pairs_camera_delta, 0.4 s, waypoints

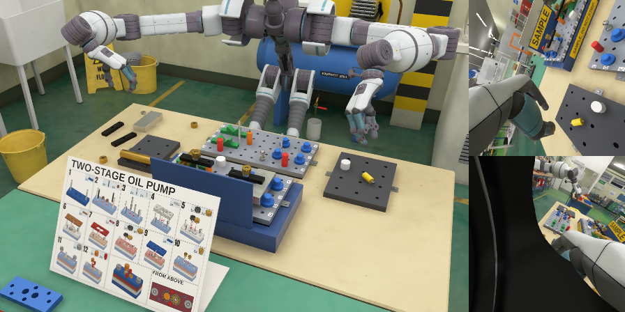R -440 -276 1729, 6 75 66, 92 21 -32, 74, tips 22 11 154, 34 105 155, 9 105 155. L 408 -60 1358, 34 92 20, 72 -39 58, 17, tips 22 -32 153, 23 -84 155, 9 -54 93. Base. Camera 877, -1 -83 -55

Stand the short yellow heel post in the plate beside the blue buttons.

R: position x=+0 y=+0 z=+0 grip=+1 thumb thumb_x=+0 thumb_y=+0 thumb_z=+0 index index_x=+0 index_y=+0 index_z=+0 middle middle_x=+0 middle_y=+0 middle_z=+0 | L: position x=+7 y=+21 z=+12 rotation rx=-5.7 ry=+8.6 rz=-0.5 grip=-7 thumb thumb_x=+0 thumb_y=-3 thumb_z=-1 index index_x=+0 index_y=+3 index_z=-1 middle middle_x=+0 middle_y=+0 middle_z=-2 | base forward=+0 left=+0 turn_left=+0.0
